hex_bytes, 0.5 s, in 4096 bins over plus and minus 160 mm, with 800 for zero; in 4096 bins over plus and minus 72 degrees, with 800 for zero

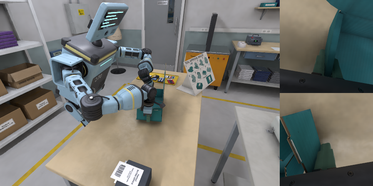R 39 605 685, 0 100 0, -16 0 -99, 0. L 111 624 1019, 44 90 -8, -16 -1 -99, 9. Base. Camera 650, -1 51 86, 100 2 0

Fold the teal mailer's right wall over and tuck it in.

8016DE5DC7FA800807935800800800800800800FFF800800800
